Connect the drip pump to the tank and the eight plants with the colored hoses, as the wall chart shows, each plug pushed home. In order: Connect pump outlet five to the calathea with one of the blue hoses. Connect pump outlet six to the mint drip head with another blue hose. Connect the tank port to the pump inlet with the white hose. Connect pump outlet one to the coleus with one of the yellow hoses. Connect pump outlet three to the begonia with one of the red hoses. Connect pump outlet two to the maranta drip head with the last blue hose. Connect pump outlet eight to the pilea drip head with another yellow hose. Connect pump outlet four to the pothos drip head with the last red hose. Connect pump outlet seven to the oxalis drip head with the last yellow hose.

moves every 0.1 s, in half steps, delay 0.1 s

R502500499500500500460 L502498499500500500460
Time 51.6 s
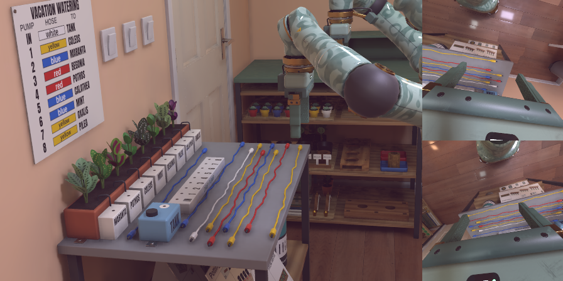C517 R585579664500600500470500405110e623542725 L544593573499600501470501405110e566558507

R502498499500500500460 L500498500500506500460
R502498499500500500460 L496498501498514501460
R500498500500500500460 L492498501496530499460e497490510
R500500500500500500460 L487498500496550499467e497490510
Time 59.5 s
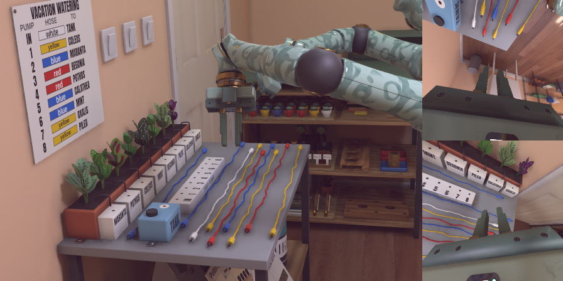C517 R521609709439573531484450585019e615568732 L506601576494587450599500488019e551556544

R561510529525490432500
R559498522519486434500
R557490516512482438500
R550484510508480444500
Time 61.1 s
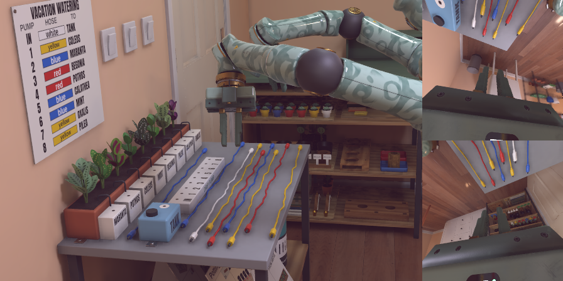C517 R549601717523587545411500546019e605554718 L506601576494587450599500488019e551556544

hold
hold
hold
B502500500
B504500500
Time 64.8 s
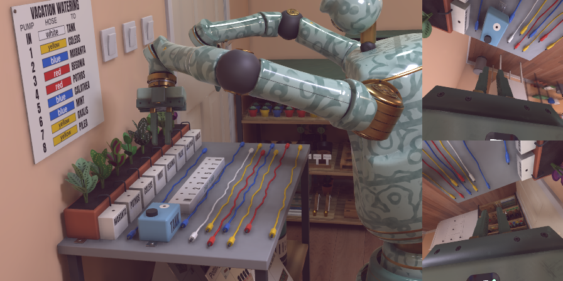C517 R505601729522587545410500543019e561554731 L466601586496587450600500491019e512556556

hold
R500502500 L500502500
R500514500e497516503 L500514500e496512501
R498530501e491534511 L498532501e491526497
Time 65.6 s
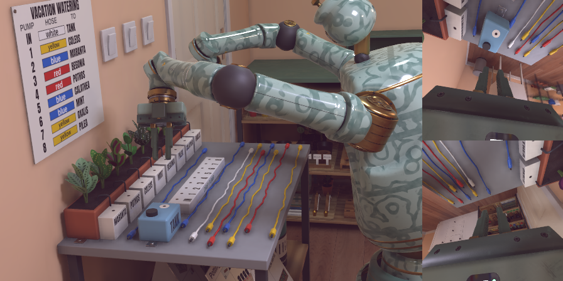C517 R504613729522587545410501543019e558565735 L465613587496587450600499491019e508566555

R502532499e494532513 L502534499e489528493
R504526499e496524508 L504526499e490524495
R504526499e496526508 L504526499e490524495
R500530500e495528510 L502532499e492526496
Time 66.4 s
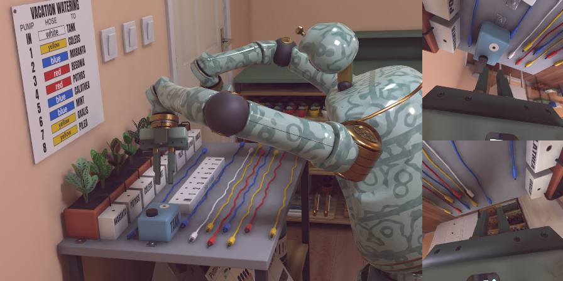C517 R505626729522587545410500543019e556577740 L466626587496587450600499491019e505577552

R504496499
L504498499
hold
hold
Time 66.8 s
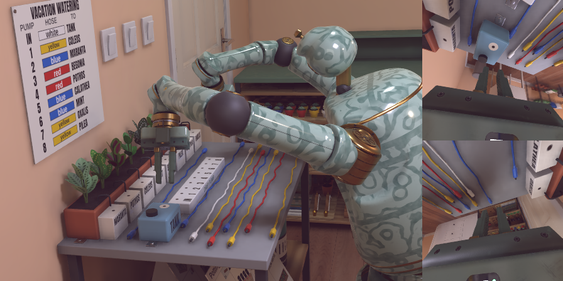C517 R505626729521587545410500543019e557576740 L466625586495587450600500491019e505576551

R494508500501498502500 L497502516501502502500
R482518497501496504500 L493502536503504503500
R465540496502490506500 L484506568505508509500
R451554497502486508500 L477510593508514512500
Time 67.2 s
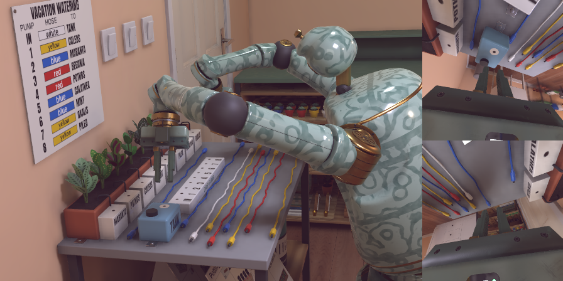C517 R501630728518587546408498540019e554581740 L464626594491587452599503488019e503578557

R441566498504484511500 L473512612509516514500
R438568497504482511500 L472512616509518516500
R448560502506484511500 L473514595509516514500
R462548506505488509500 L474514565507512510500
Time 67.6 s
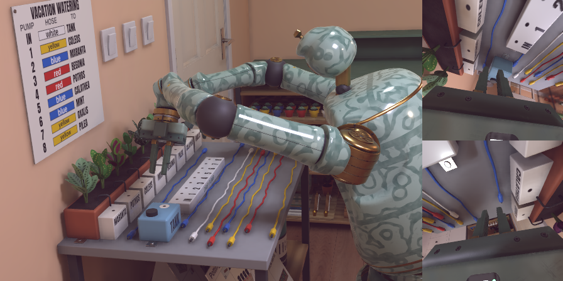C517 R490642728508587549405492530019e548592739 L459628614479588458597512478019e500582569

R478530509502492506500 L483512531506506506500
R490514509 L490508509
R500504506 L495502497501502504500
hold
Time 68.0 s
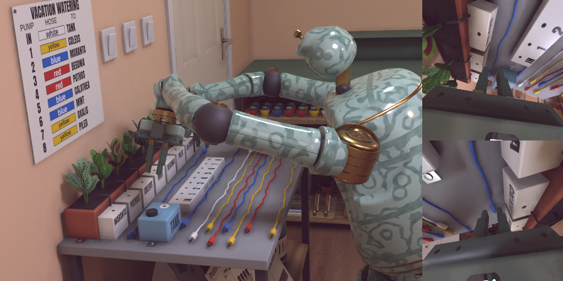C517 R486648730504586551404489526019e546600739 L455630620475589461595516475019e498587575

hold
R500498500
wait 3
R501504504
R501508510
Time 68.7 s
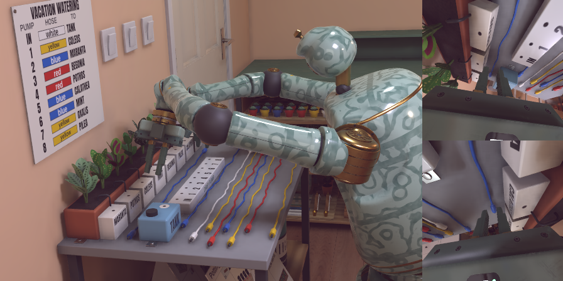C517 R486648730503586551404488526019e547601740 L455631619474588461595517475019e498588574

R501514516500502500500
R502520518
R503520516501502502500
R504518511
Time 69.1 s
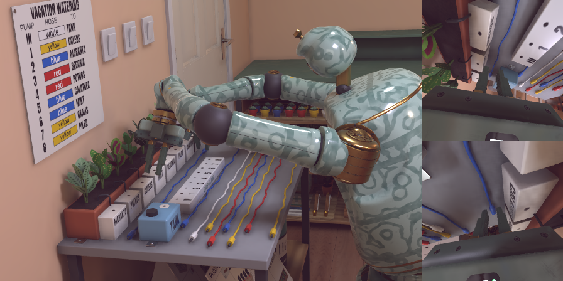C517 R486651733504586551404489527019e547603741 L455631619474588461595517475019e498588574

R504512507
R503506503
R501502502
hold
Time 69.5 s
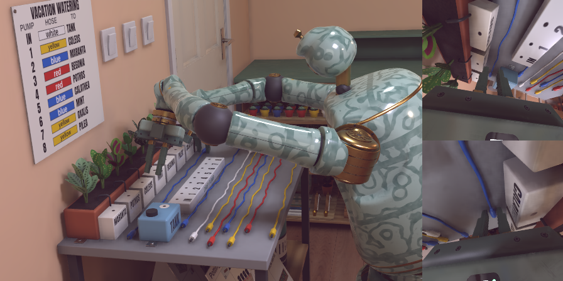C517 R486654735504586551405488527019e548606742 L455631619474588461595517475019e498588574

hold
hold
R502498499500500500481
hold
hold
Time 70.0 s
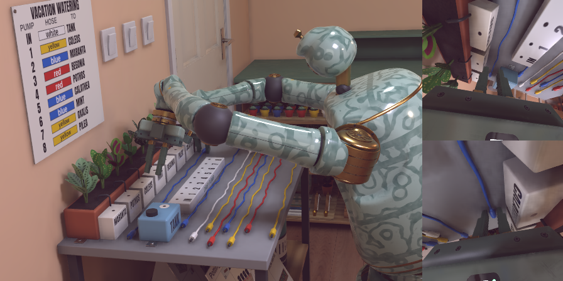C517 R486654735504586551405488527012e548606742 L455631619474588461595517475019e498588574

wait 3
R506496505500502500500
R510492512500504500500
R518486524500508500500
R525480532500510500500
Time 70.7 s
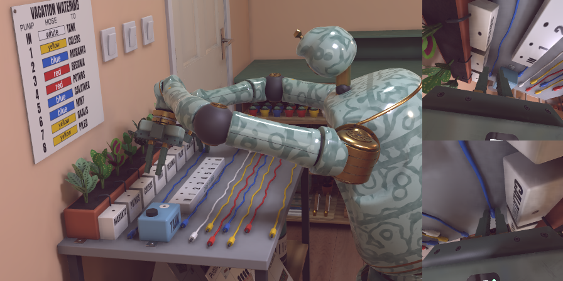C517 R487653736504586551405488529012e549606743 L455631619474588461595517475019e498588574

R532476540500514500500
R535474543500516500500
R535472545500516500500
R535474545499514498500
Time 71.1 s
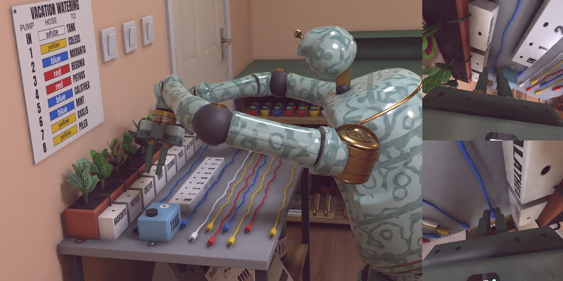C517 R494648745510586550409488539012e556601748 L455631619474588461595517475019e498588574

R532476542499514498500
R529478539502512499500
R521482527502510499500
R514488517500506500500
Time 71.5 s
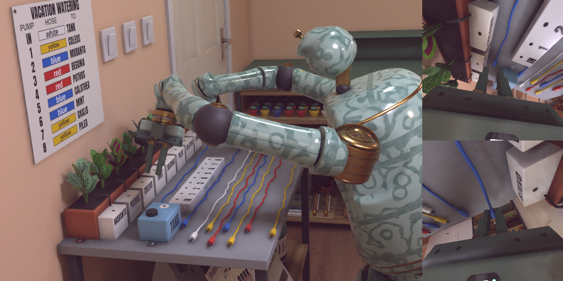C517 R500644753514586549412488546012e560599751 L455631619474588461595517475019e498588574

R506494506
hold
hold
hold
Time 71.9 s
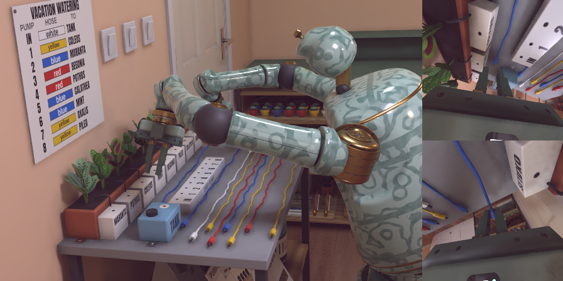C517 R501643755515586549413488548012e562598752 L455631619474588461595517475019e498588574

hold
L501508496499500498500
L497520490497500499500
L495538483495500497500
L493552477493500498500
L493560473492500496500
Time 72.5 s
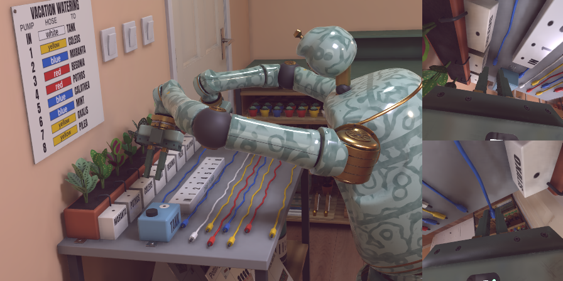C517 R501643755515586549413488548012e562598752 L454635618475588460595516474019e497590574

L493558473493500498500
L495544478493500498500
L496528487
L498512494
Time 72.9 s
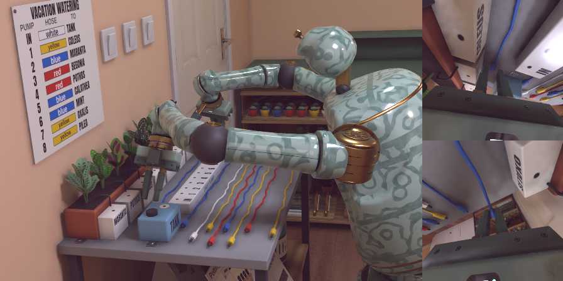C517 R501643755515586549413488548012e562598752 L453647612477586455596512474019e495598571

hold
hold
hold
hold
L500502494500502500500
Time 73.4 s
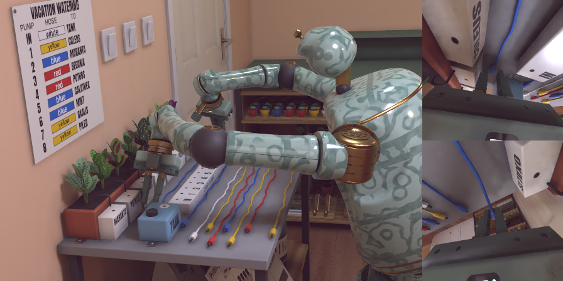C517 R501643755515586549413488548012e562598752 L452648612477586455596512474019e495599571

L498508488
L496514480500502500500
L495518478
L498520482500502500500
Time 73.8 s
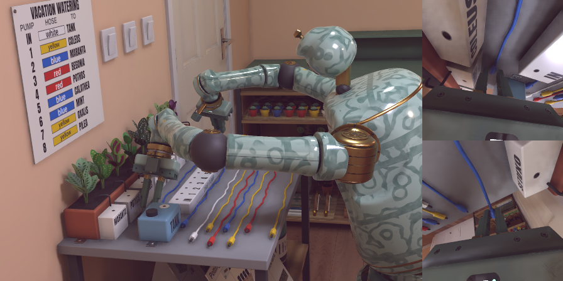C517 R501643755515586549413488548012e562598752 L452651609476586455595512472019e495601569

L498518486
L499510492
L501506496
hold
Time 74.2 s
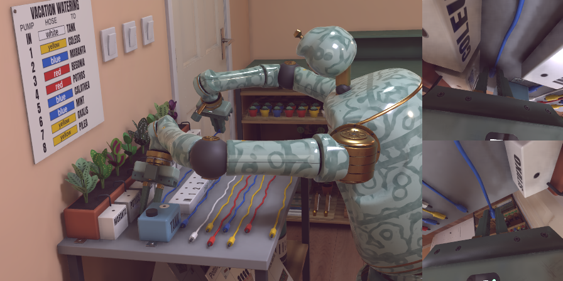C517 R501643755515586549413488548012e562598752 L451654606476586455595512471019e495604566

L500500500
L500500500500500500481
hold
hold
hold
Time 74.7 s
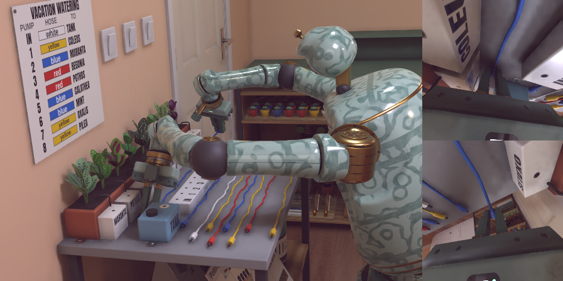C517 R501643755515586549413488548012e562598752 L451654606476586455595512471012e495604566

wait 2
R502496499 L502488499
R500494500499502503500 L503474501503498501500
R500488494497506509500 L509458508509496503500
R498484488493510517500 L518450515518492505500
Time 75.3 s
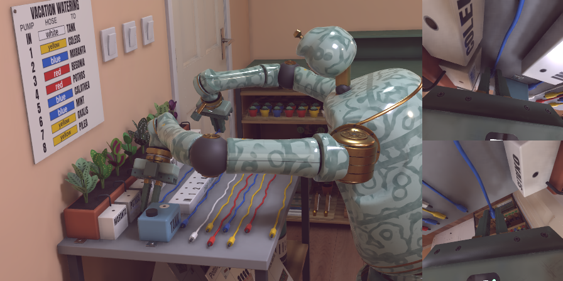C517 R501642755515587548414488549012e562598752 L451651607476586456595513473012e495603566

R496482480487516525500 L525452526527486506500
R492480475481520531500 L531460532536482507500
R489480472478522536500 L535466537540480508500
R488478470479524540500 L537466538545478509500
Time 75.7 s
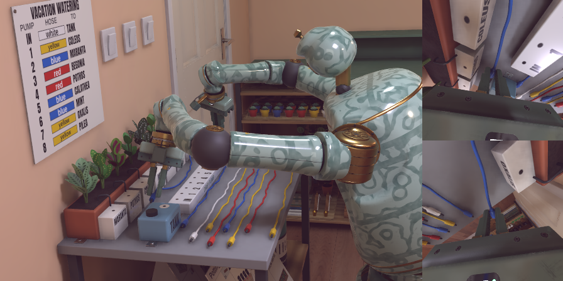C517 R499638750500593536426476563012e567597755 L457641614474594476597524489012e496597560

R490478470477524541500 L538468540545478509500
R491478471477522539500 L536468539542478508500
R490480474480522536500 L533470538540480508500
R491482478483520533500 L529474533536484507500
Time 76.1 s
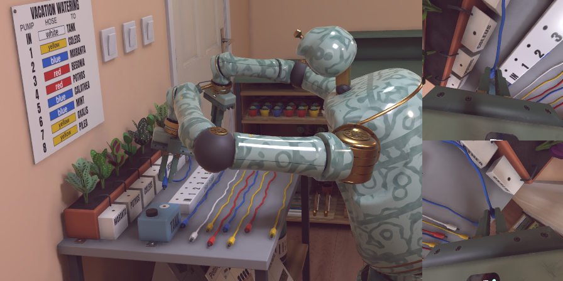C517 R497634745481595524444469577012e572599758 L464635621471596498595529510012e498596554

R493486483486514523500 L522480522527488504500
R496490489492508515500 L513486515518492503500
R498494494496504508500 L506494506
L503498501
